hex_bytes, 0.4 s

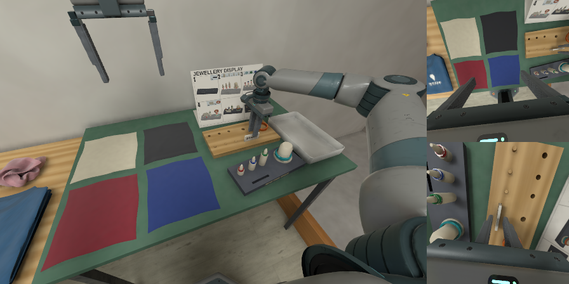R 191 490 596, 0 100 0, -36 0 93, 28. L -209 157 433, 0 100 0, 94 0 35, 128. Base. Head -20 43. Camera 567, 0 69 73, 100 0 0

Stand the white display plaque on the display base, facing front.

7FE8038497F67FF81DD5F800800800800800800000800800800800800
